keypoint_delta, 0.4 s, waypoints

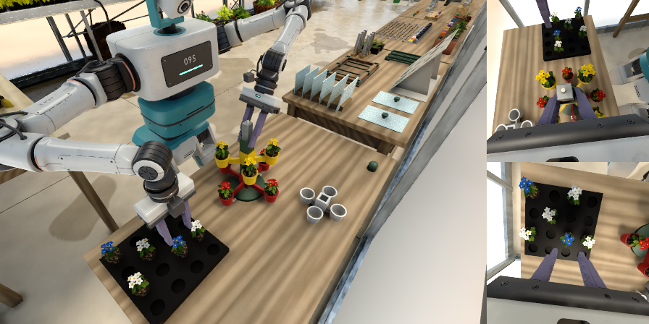R -170 581 339, 0 100 0, 65 0 76, 53. L 11 514 636, -31 87 -38, -77 1 64, 35. Base. Camera 749, 0 69 72, 100 0 0

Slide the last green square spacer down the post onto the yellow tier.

R500500500500500499501501499 L500501500486500512515500488 B500500500
